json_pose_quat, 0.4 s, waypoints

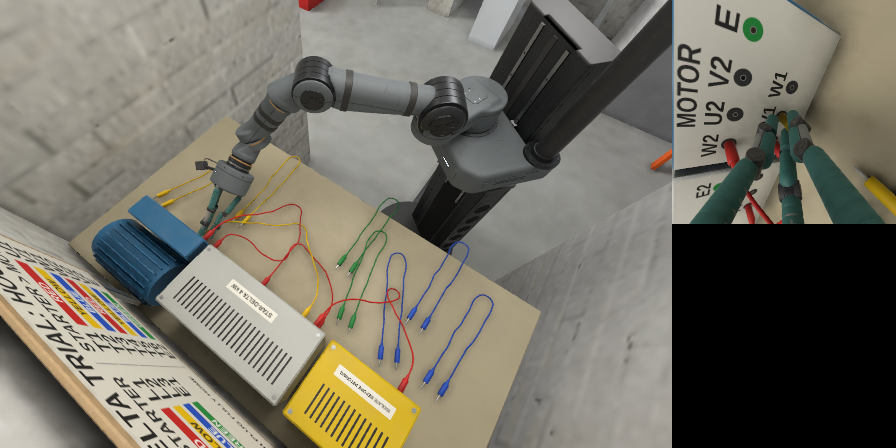R 828 89 62, 64 58 -51, 40 -81 -43, 15. Base. Camera 586 518 831, -13 -43 -90, -97 25 3
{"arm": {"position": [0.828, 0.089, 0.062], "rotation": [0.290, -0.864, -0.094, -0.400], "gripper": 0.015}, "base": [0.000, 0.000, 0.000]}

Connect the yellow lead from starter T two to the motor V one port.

{"arm": {"position": [0.827, 0.090, 0.064], "rotation": [0.292, -0.862, -0.099, -0.403], "gripper": 0.030}, "base": [0.000, 0.000, -0.001]}
